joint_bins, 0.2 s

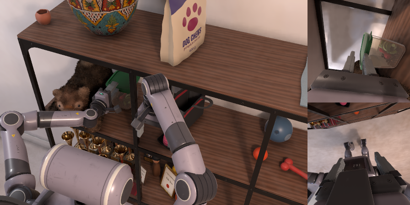R joints 163 10 -122 67 -21 111 -132, 328 -96 312, 0 0 -100, 0 -100 0, 94. L joints 115 46 -117 102 6 -53 -166, 655 248 147, 100 2 0, 0 2 -100, 26. Torso joints 279. Camera -365 -414 1151, 67 31 -67, 42 -91 -1

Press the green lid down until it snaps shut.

128 128 128 128 128 128 128 255 132 129 128 130 135 128 125 0 128
